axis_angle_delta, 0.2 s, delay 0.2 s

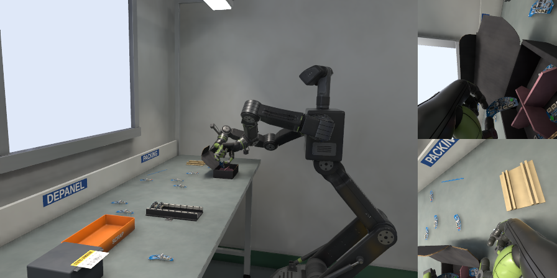R 599 -106 76, -30 91 -28, 68 0 -73, 13, tips 17 27 106, 18 66 108, 6 44 74, -10 40 66, -21 39 60. L 525 85 79, 21 71 -67, -97 7 -23, 7, tips 18 -31 107, 18 -61 108, 6 -44 64, -10 -42 58, -22 -41 52. Base. Camera 170 1749 444, 24 -96 -14, -97 -25 1

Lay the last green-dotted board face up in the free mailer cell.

right position: 0.0 0.0 0.0; gripper: 1.3; thumb: 0.0 0.0 0.1; index: 0.0 0.0 0.0; middle: 0.0 0.0 0.0; ring: -0.1 0.0 0.0; little: 0.0 0.0 0.0
left position: 0.0 0.0 -2.4; rotation: -0.76 -0.12 -0.63 0.1; gripper: 0.0; thumb: 0.0 -0.2 -0.2; index: 0.1 0.4 -0.2; middle: 0.0 0.0 0.0; ring: 0.0 0.1 0.1; little: 0.1 0.0 0.0
base: 0.0 0.0 0.0
